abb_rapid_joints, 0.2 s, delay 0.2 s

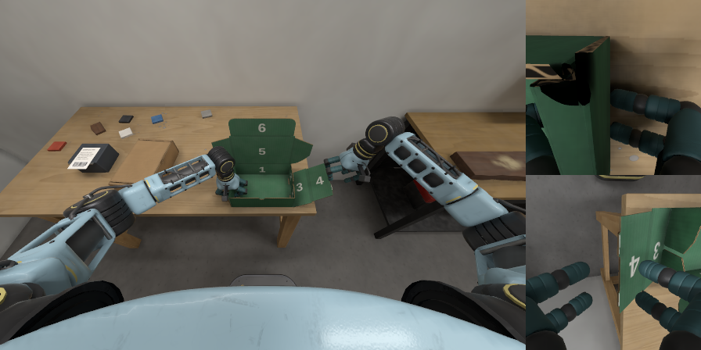R joints 36 54 -41 99 74 -89 -59, 467 -263 968, 0 24 -97, 1 97 24, 43, tips 19 -29 113, 19 31 115, -19 31 115, -19 -30 114. L joints 47 29 -72 84 54 -81 -39, 467 127 846, 1 -1 -100, 0 100 -1, 8, tips 19 4 107, 19 -20 107, -19 -20 108, -19 3 107. Torso joints 806. Base. Head 0 56. Camera 122 0 1494, 56 0 -83, 0 -100 0
T_ROB_R: MoveAbsJ [36.4,53.8,-40.5,98.7,73.9,-89.0,-58.7], vmax, fine, tool0;
T_ROB_R: g_MoveTo 43.3;
T_ROB_R: Set_thumb [18.6,-28.5,112.9];
T_ROB_R: Set_index [18.6,30.9,115.2];
T_ROB_R: Set_middle [-18.6,30.6,115.2];
T_ROB_R: Set_ring [-18.6,-29.7,114.4];
T_ROB_L: MoveAbsJ [46.9,29.3,-71.6,83.8,53.8,-80.7,-39.0], vmax, fine, tool0;
T_ROB_L: g_MoveTo 7.8;
T_ROB_L: Set_thumb [18.6,3.9,107.3];
T_ROB_L: Set_index [18.6,-20.1,107.4];
T_ROB_L: Set_middle [-18.6,-19.8,107.9];
T_ROB_L: Set_ring [-18.6,3.1,106.7];
Set_torso [806.3];
Set_base [0.0,0.0,0.0];
Set_head [-0.1,56.1];

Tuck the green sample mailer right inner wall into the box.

T_ROB_R: MoveAbsJ [28.5,57.4,-36.0,86.3,83.7,-80.4,-77.0], vmax, fine, tool0;
T_ROB_R: g_MoveTo 41.3;
T_ROB_R: Set_thumb [18.6,-29.4,113.0];
T_ROB_R: Set_index [18.6,28.1,113.9];
T_ROB_R: Set_middle [-18.6,27.8,113.9];
T_ROB_R: Set_ring [-18.6,-28.5,113.2];
T_ROB_L: MoveAbsJ [46.9,28.1,-72.3,82.2,53.2,-80.6,-39.0], vmax, fine, tool0;
T_ROB_L: g_MoveTo 7.2;
T_ROB_L: Set_thumb [18.5,3.6,107.3];
T_ROB_L: Set_index [18.6,-20.0,107.5];
T_ROB_L: Set_middle [-18.6,-18.4,107.4];
T_ROB_L: Set_ring [-18.6,2.1,105.9];
Set_base [-0.1,0.0,0.0];
Set_head [-0.2,55.9];
